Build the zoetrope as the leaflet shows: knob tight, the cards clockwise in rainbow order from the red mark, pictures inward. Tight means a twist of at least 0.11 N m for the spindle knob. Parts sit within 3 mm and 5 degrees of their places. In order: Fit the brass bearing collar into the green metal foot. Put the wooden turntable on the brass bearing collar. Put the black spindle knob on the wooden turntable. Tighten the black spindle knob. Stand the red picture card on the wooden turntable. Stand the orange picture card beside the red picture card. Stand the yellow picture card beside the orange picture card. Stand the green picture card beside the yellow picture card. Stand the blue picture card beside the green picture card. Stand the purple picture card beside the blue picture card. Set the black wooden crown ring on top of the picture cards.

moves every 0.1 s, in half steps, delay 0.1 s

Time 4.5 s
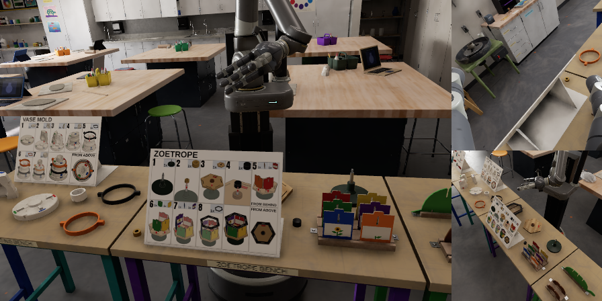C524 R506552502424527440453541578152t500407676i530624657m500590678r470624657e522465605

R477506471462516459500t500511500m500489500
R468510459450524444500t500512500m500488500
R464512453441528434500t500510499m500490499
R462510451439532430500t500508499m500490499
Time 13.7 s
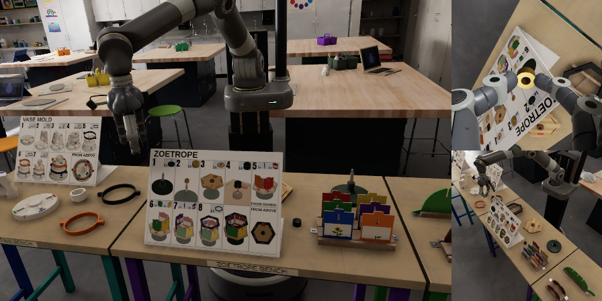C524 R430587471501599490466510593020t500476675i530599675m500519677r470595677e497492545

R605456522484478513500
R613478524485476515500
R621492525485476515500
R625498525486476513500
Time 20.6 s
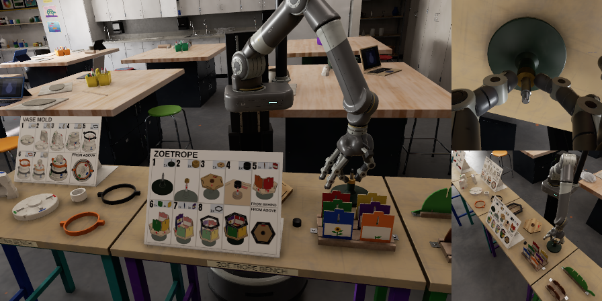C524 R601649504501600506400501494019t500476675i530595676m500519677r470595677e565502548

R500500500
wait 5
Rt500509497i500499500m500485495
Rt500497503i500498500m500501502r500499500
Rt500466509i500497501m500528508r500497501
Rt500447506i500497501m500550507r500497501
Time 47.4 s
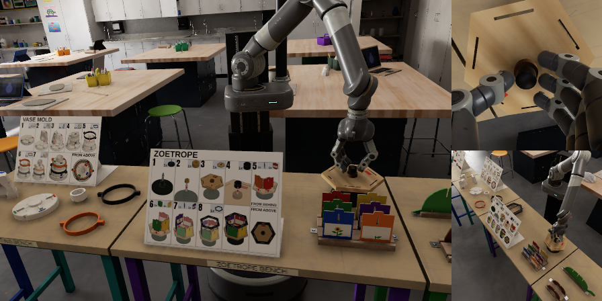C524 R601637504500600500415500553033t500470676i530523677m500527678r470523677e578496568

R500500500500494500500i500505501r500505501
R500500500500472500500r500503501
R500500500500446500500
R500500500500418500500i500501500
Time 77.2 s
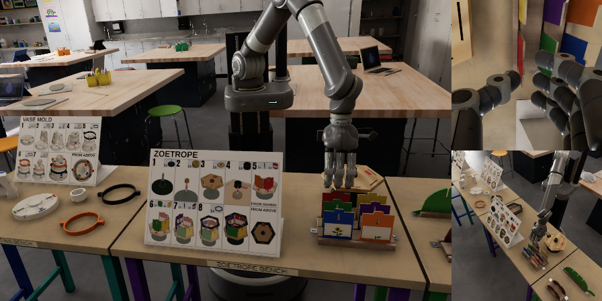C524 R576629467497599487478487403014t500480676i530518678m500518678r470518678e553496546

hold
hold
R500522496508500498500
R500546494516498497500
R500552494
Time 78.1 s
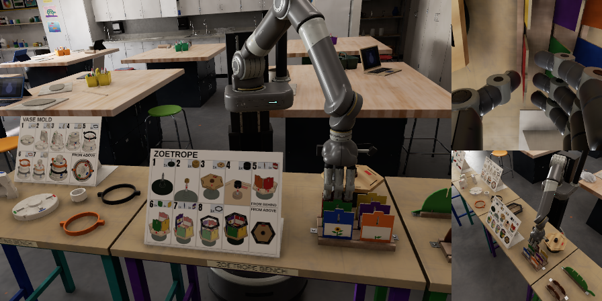C524 R576640466499600495478495403015t500480676i530518678m500518678r470518678e552504538

hold
R500500500
hold
hold
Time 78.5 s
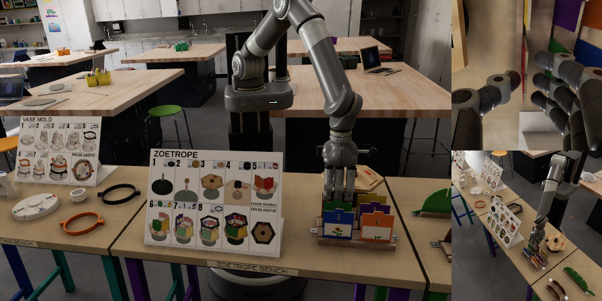C524 R576641466499600495478495403015t500480676i530518678m500518678r470518678e552504538

hold
R500498502494500502500t500504500i500495500m500495500r500495500
R500498504490500502500t500505500r500494500
R500500506490500502500t500505500i500494500m500494500r500494500
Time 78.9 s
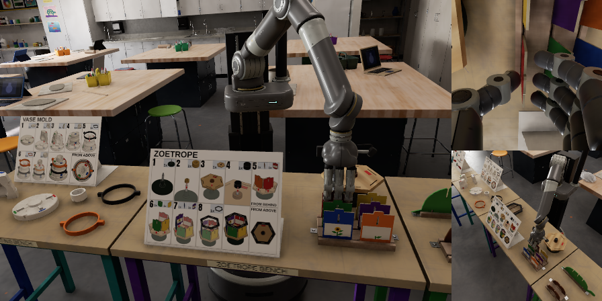C524 R576641466498600492478492403011t500482676i530515678m500516678r470515678e554503540

R500500502492500502500t500505500i500494500m500494500r500494500
R500500502t500505500i500494500m500494500r500494500
R500494500498500500500t500505500m500495500
R498466500t500503499i500498499m500498499r500498499
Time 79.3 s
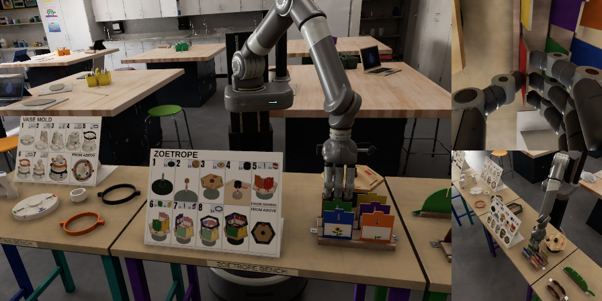C524 R576640467497599488478488403000t500486677i530509679m500510679r470509679e555502542

R498434504t500509495i500496497m500497497r500496497
R501410516496506496500t500514493i500493496m500494496r500493496
R501404532494512492500t500514493
R502410562489520486500i500492497m500493497r500492497e488424595
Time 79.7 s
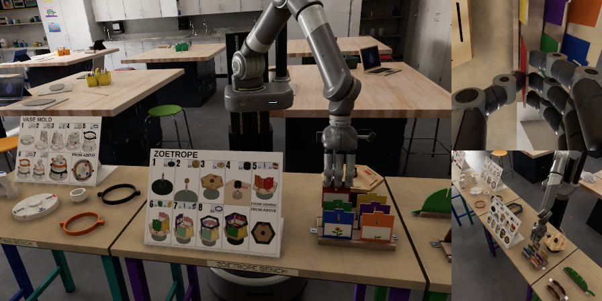C524 R576625469499599485475485404000t500488675i530509678m500509678r470509678e551490552

R503422584485530479500e489422619
R516430597487538472500e471428619
R526438601491544470500e458440610
R546458596499552472500
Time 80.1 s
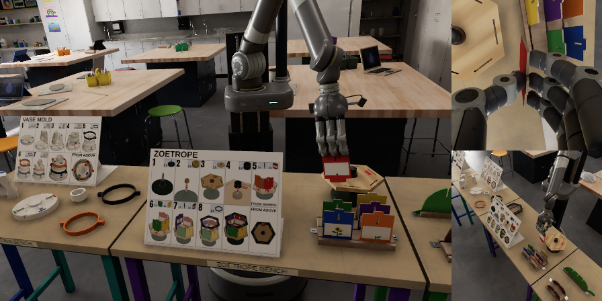C524 R579607488512596473449483416000t500488675i530509678m500509678r470509678e544474578

R569480589509558474500
R585498567517554485500
R586508543522548497500
R587514527522544505500
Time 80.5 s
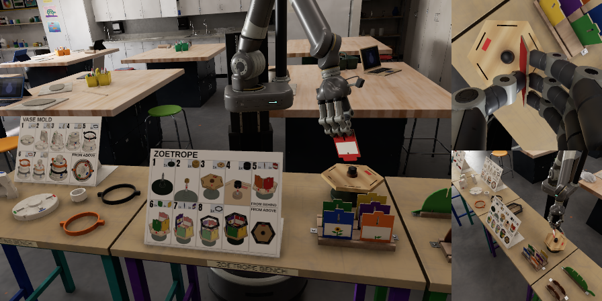C524 R591603505516595473420497440000t500488675i530509678m500509678r470509678e546471588

R593520512525540515500e591544471
R594526500527538525500e596562444
R580534493523532525500e592572442
R562542494517524519500e580572455
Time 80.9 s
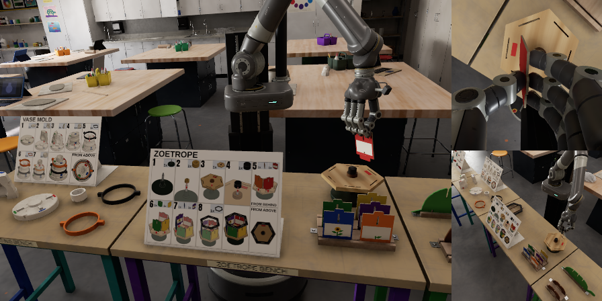C524 R614609508496599491404493471000t500488675i530509678m500509678r470509678e571485579

R536542499508514512500
R514538499
R502526500500500500500
R498512500
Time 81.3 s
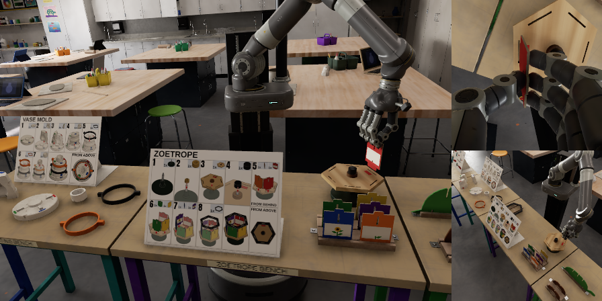C524 R620617508487599497403487479000t500488675i530509678m500509678r470509678e579493575

hold
hold
hold
hold
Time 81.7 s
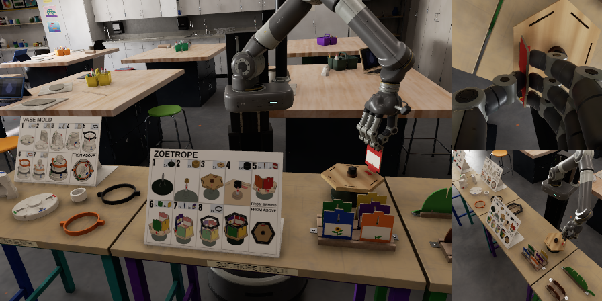C524 R620618508487599497403487479000t500488675i530509678m500509678r470509678e579494574

hold
R500502500
R500502500502500498500
hold
R498502498500500498500
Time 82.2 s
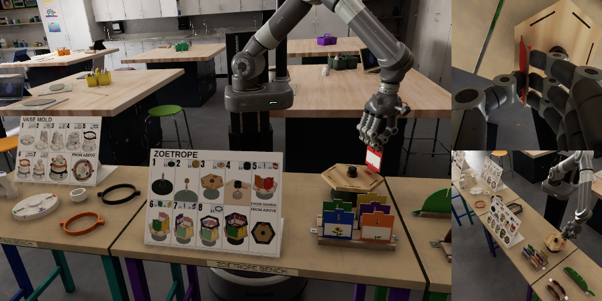C524 R620619508488599498403488479000t500488675i530509678m500509678r470509678e579494574

R500504500
R500508500
R500510500
R498510500
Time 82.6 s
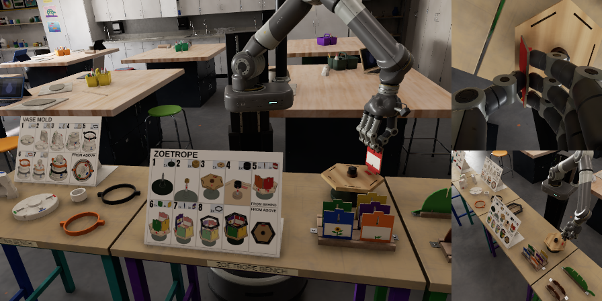C524 R620620508489599498403488479000t500488675i530509678m500509678r470509678e579494573

R498508500
R500508500
R500510500
R500510500
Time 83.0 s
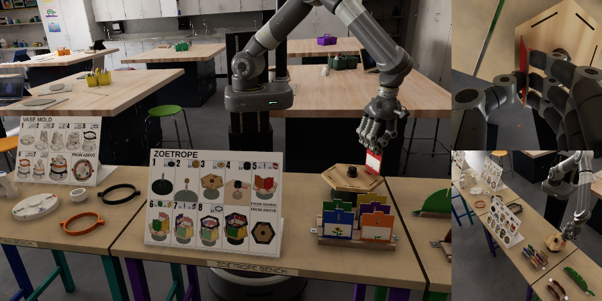C524 R620622508489599498403488479000t500488675i530509678m500509678r470509678e580495573

Rm500494498
hold
hold
hold
Rt500508497i500495498m500496499r500495498
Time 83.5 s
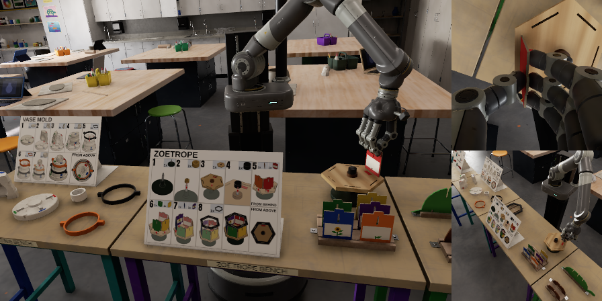C524 R620623508489599498403488479000t500488675i530509678m500509678r470509678e580496573

Rt500501500i500499500m500499500r500499500
Rt500499500i500501500m500501500r500501500
Rt500498500i500503500m500503500r500503500
Rt500497499i500504499m500504499r500504499
Rt500494500i500507500m500507500r500508500
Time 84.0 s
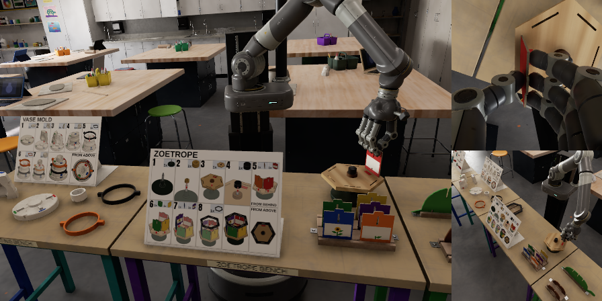C524 R620623508489599498403488479002t500485676i530511678m500511678r470511678e580495573

Rt500494500i500507500r500507500
Rt500496500m500505500
hold
Rm500501500
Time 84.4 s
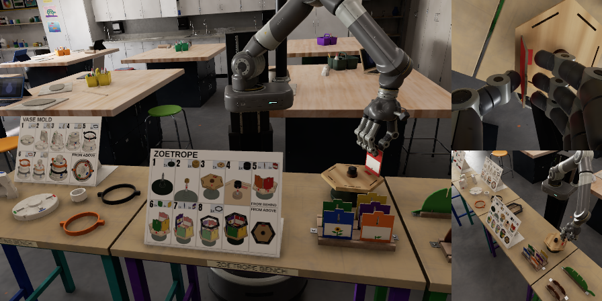C524 R620623508489599498403488479015t500480676i530518678m500518678r470518678e580496573

hold
hold
R500476500i500499500r500499500
R500452500
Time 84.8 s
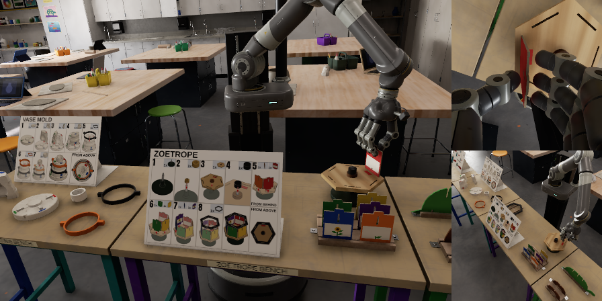C524 R620623508489599498403488479015t500480676i530519678m500518678r470518678e580496573

R496440496498498498500
R494442488496494494500
R485460467487482484500
R474480443479472477500
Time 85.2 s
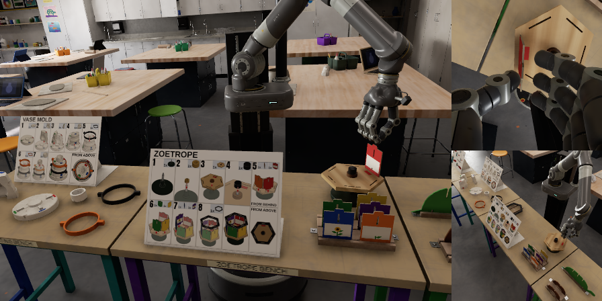C524 R619610504495600492404493473015t500480676i530518678m500518678r470517678e572487576

R467496427473464475500
R465508415469458475500
R462516405469456483500
R460520397472454493500
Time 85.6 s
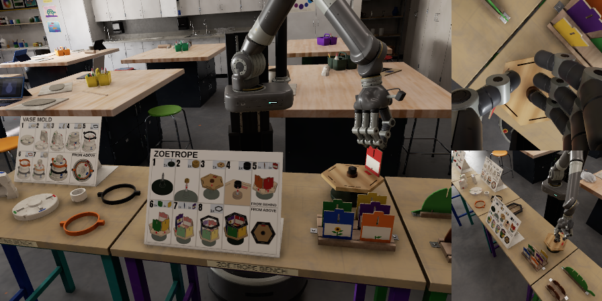C524 R612610485517595473416499446015t500480676i530518678m500518678r470517678e560483569

R460526395476454505500
R462528393483456515500
R464534393493456520500
R464538395501458524500
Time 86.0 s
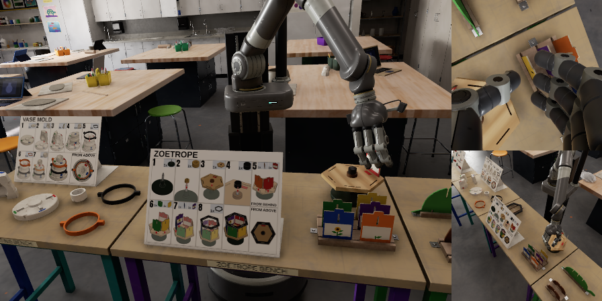C524 R604617462518593469441485421015t500480676i530518678m500518678r470517678e555492552

R469536409509464524500
R477530427517470521500
R482528437519474521500
R484532445519478519500
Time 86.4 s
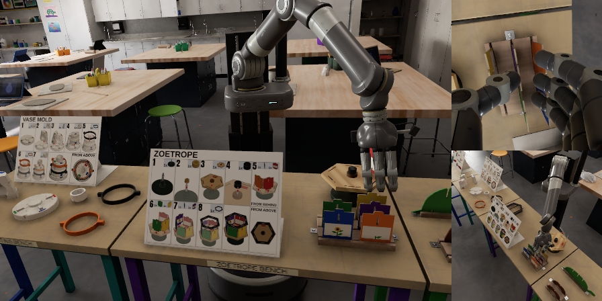C524 R598624444507598483465487407015t500480676i530518678m500518678r470517678e556510535

R486538452519480515500
R489540464514484511500
R493546480508492508500
R498548492
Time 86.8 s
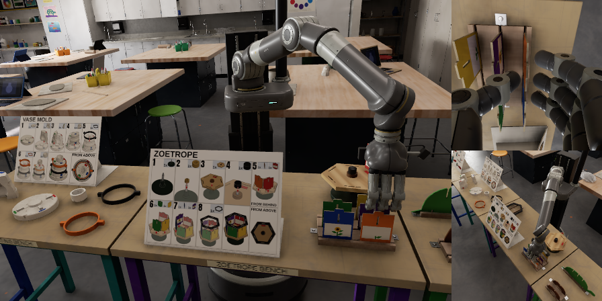C524 R595633437499600495477495403015t500480676i530518678m500518678r470517678e558531525

R500542498500498500500
R500530498
R500518498
R500506500
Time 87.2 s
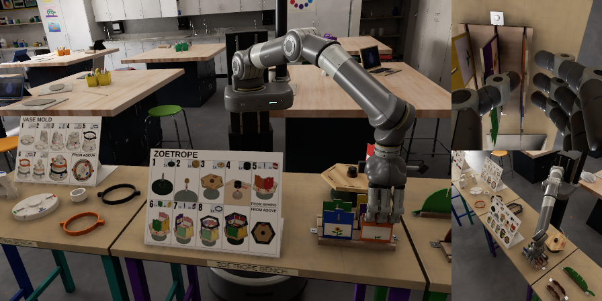C524 R595640436499600496478495402015t500480676i530518678m500518678r470517678e559536524

hold
hold
hold
R500500502496502502500t500502500i500498500m500498500r500497500
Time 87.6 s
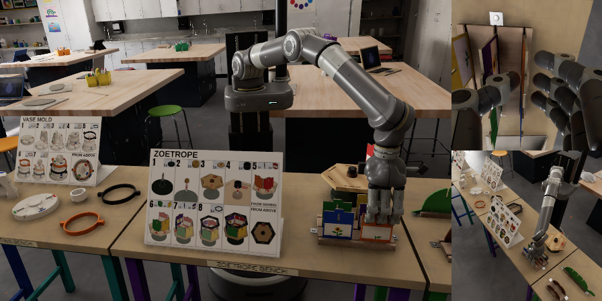C524 R595641436499600495478495402015t500480676i530518678m500518678r470517678e559536524

R500500504490502502500t500504500i500496500m500495500r500495500
R502498504488500502500t500504500i500495500r500495500
R500498504490500502500t500504500i500495500m500495500r500495500
Rt500504500i500495500m500495500r500495500
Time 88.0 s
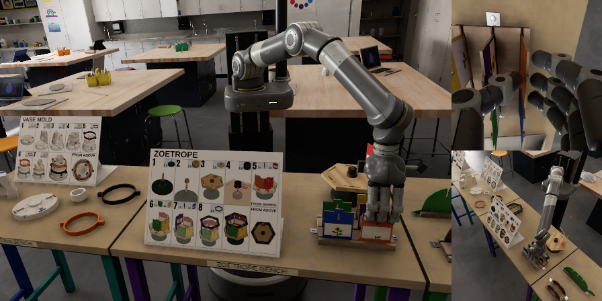C524 R596641437497599488478487403007t500484676i530513678m500513678r470512678e560530527

R500494500t500504500i500495500m500495500r500495500
R500466500t500504500i500495500m500495500r500496500
R500434502t500502499i500499499m500499499r500498499
R504410508496510494500t500507497i500498498m500498498r500496498
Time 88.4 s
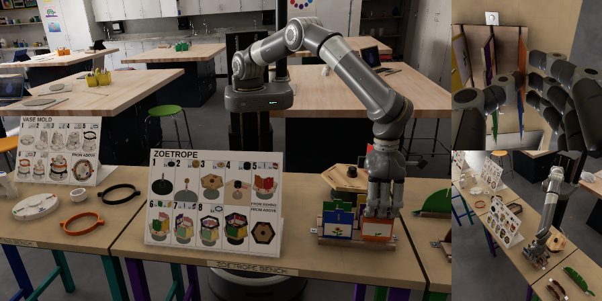C524 R595633437497599487478487403000t500486676i530509678m500509678r470509679e560525529

R511402516490524488500t500512494i500495497m500495497r500494497
R521410529485540477500t500513494i500493497m500494498r500493497
R530422541481556467500m500494498
R532434547485566463500
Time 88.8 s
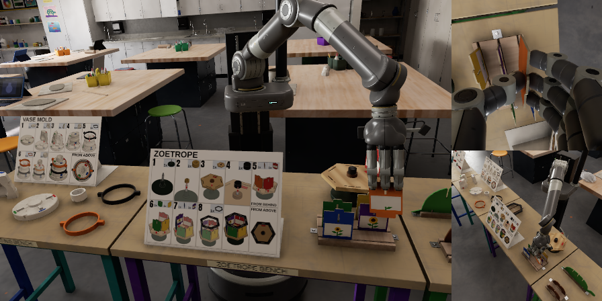C524 R600614442509596475448483417000t500487675i530509677m500509677r470508678e557504541

R536444549490570458500
R540458549498574460500
R542472552509578462500
R544488552517578463500
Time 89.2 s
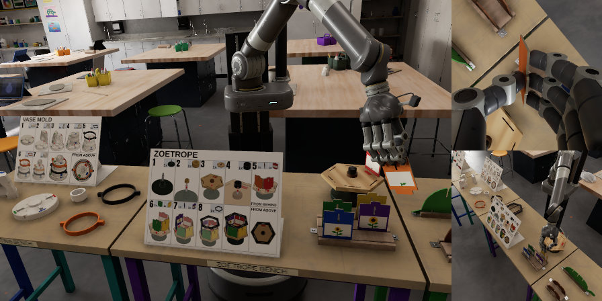C524 R608604452519592465412501453000t500487675i530509677m500509677r470508678e558493553

R544498550523578469500
R544506546529576479500
R544510544536574489500
R540516541540568500500
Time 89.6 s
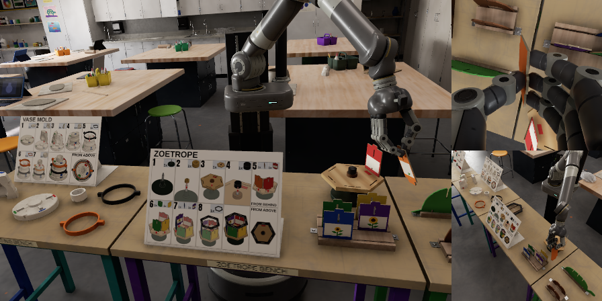C524 R618604463519594471404523514000t500487675i530509677m500509677r470508678e566491562

R535518533540562510500e561562482
R531520527539554519500e553576464
R527520523537548523500e544588454
R515522525531540521500
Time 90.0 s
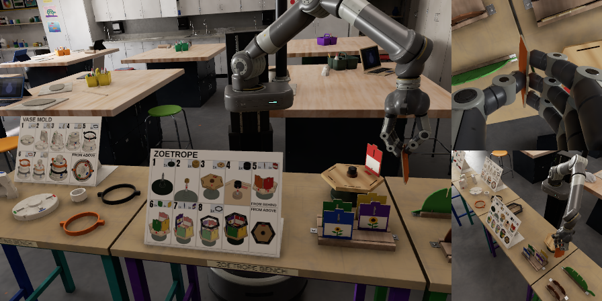C524 R625608471502600495420504560000t500487675i530509677m500509677r470508678e579504559

R499524530523530517500
R481524537512516510500
R471522539506506504500
R466518541
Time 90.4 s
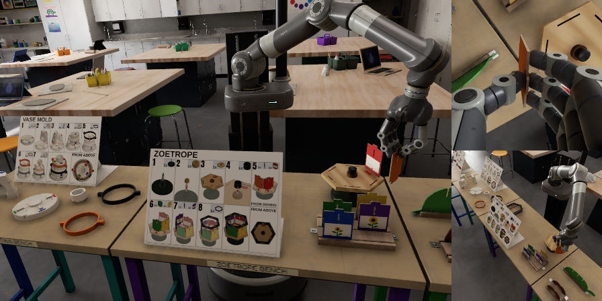C524 R623614480491599510434487574000t500487675i530509677m500509677r470508678e584513556

R463520539
R467518535
R471516529
R483510521
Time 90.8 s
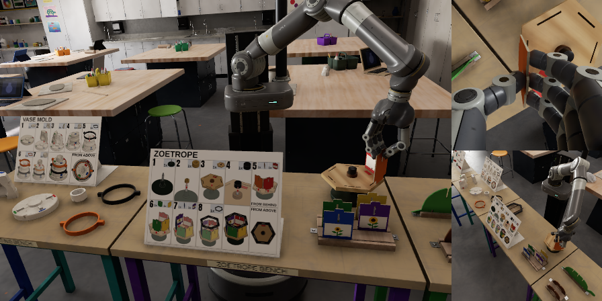C524 R616618488492599510434487574000t500487675i530509677m500509677r470508678e583506561

R492504510
hold
R498500500
hold
hold
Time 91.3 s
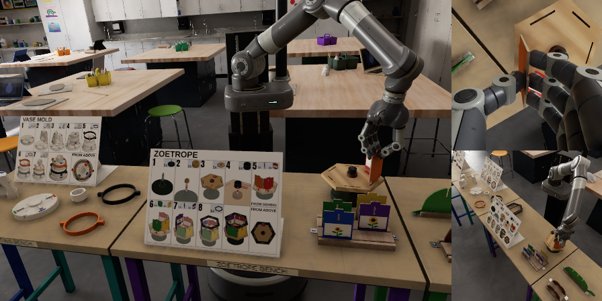C524 R614619489491599510434487574000t500487675i530509677m500509677r470508678e583505562

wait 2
R498500500
hold
R498502500
R498502500
R498506500500498498500
R498508500
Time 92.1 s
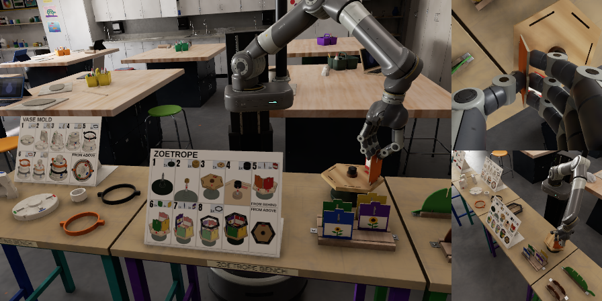C524 R614619489492599510433487573000t500487675i530509677m500509677r470508678e582505562

R498508500500500500500
R500508500
R502508500
R500510500
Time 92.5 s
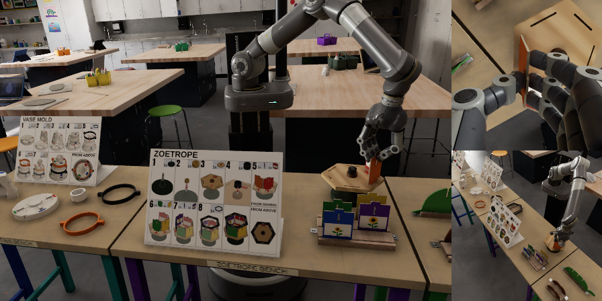C524 R614621489492599510433487573000t500487675i530509677m500509677r470508678e583506561

R500510500
R500508500r500492497
hold
hold
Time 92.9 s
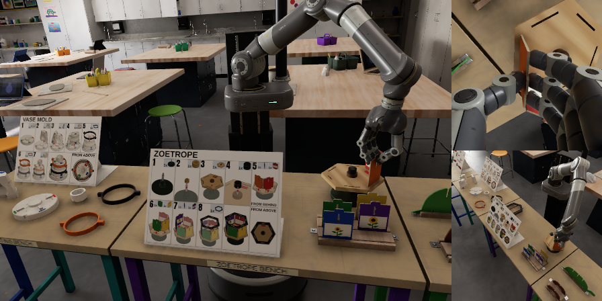C524 R614623489492599510433487573000t500487675i530509677m500509677r470508678e583507561

Rt500511495i500494498m500495498r500494497
Rt500505498i500497499m500498499r500497499
Rt500499500i500501500m500501500r500501500
Rt500498500i500502500m500502500r500502500
Rt500497500i500503500m500503500r500503500
Rt500496500i500504500m500504500r500504500
Rt500494500i500506500m500507500r500508500
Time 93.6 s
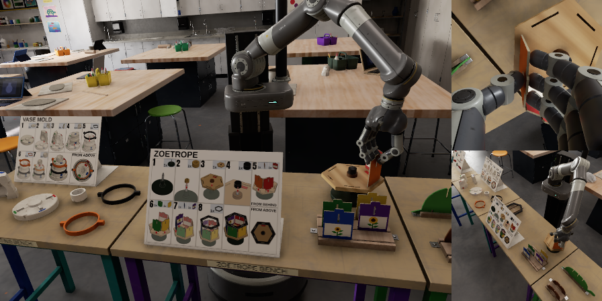C524 R614623489492599510433487573004t500484675i530512678m500511677r470510678e583507561

Rt500496500
Ri500504500r500505500
hold
hold
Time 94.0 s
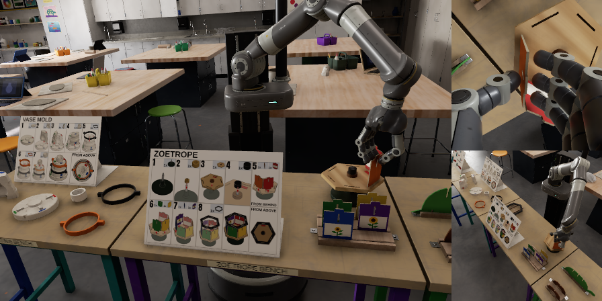C524 R614623489492599510433487573014t500480675i530517678m500517677r470517678e583507561

hold
hold
Rm500501500
hold
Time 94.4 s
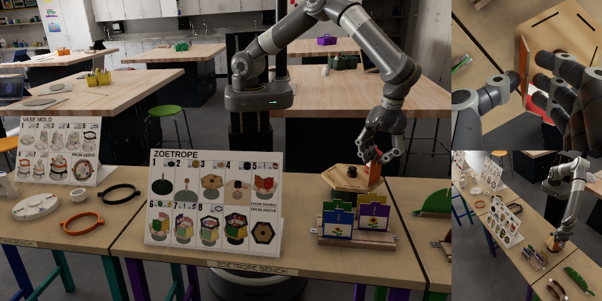C524 R614623489492599510433487573014t500480675i530518678m500518678r470518678e583507561

R498486500t500501500m500500501r500499500
R500462502t500504499i500498500m500498500r500497499
R500444500498498498500t500501500i500499500m500501500r500499500
R498438498496492496500t500499501m500499500r500501500
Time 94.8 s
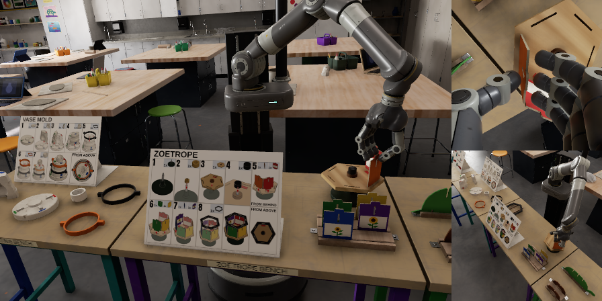C524 R614618489492599510433487573013t500482675i530517678m500518678r470517678e581503563

R492448492490478492500i500501500m500500501
R487470484479458485500m500499500r500501500
R485484479473444481500
R481490475469438481500
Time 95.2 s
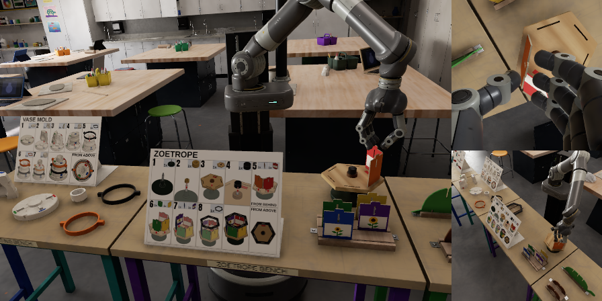C524 R613608486500600497417502556014t500480676i530518678m500517678r470518678e573492568

R483492471467432487500m500501500
R481496469468426497500m500501500
R481500467472422505500
R483502463476420511500
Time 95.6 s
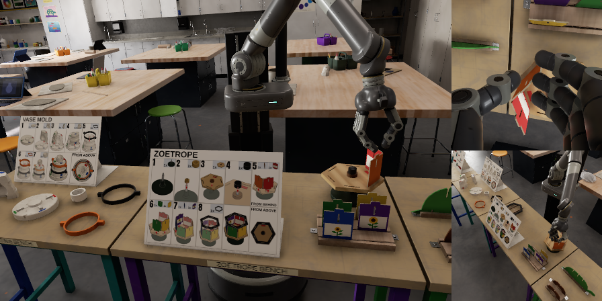C524 R609607480513597480402515510014t500480676i530518678m500518678r470518678e564486568

R480504461483420519500
R480506461487418525500
R484510461493420526500
R484514461501422528500
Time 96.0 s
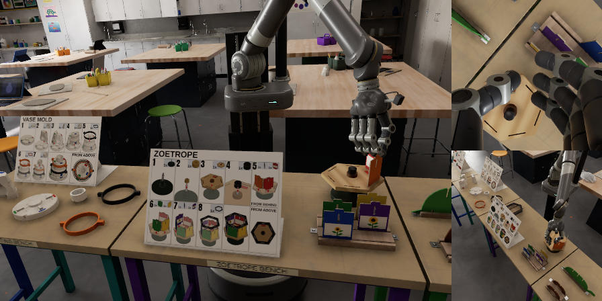C524 R605608472514596475414499448014t500480676i530518678m500518678r470518678e557486561

R485526463511424528500
R487542464517430527500
R489560470517444523500
R493576480513464516500
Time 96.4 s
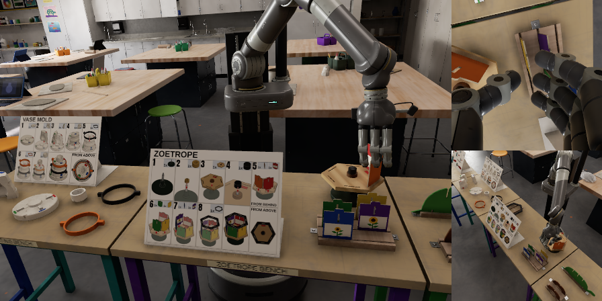C524 R602614464505599487459490409014t500480676i530518678m500518678r470518678e557497548

R496584490508480508500
R498586496504490502500
R500574498
R500554500
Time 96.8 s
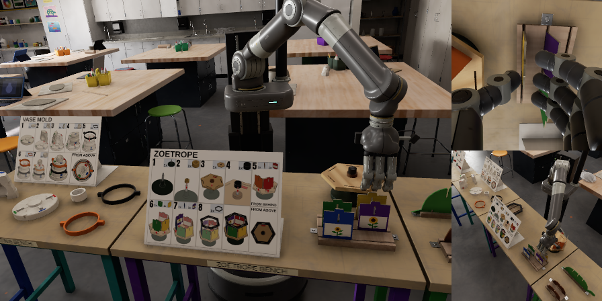C524 R601632461499600496478495403014t500480676i530518678m500518678r470518678e561511537

R500532500
R498516500498500500500
hold
hold
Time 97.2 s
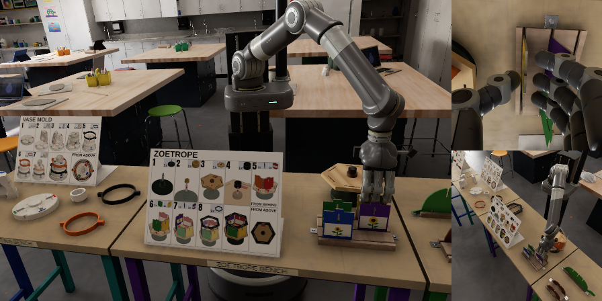C524 R601641461499600495478495403014t500480676i530518678m500518678r470518678e562515535

hold
R500500500
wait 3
R500500502496500500500t500505500i500496500m500495500r500496500
R500500504492500502500
